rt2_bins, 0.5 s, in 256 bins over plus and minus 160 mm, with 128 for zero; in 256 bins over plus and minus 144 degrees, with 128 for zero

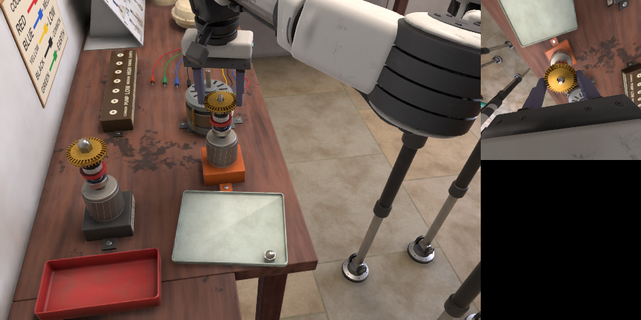R 625 -159 191, -1 0 -100, 92 -40 -1, 59. Camera 785 413 609, -24 -68 -70, -95 32 1

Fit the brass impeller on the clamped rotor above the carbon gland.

0 128 128 127 128 128 128 84
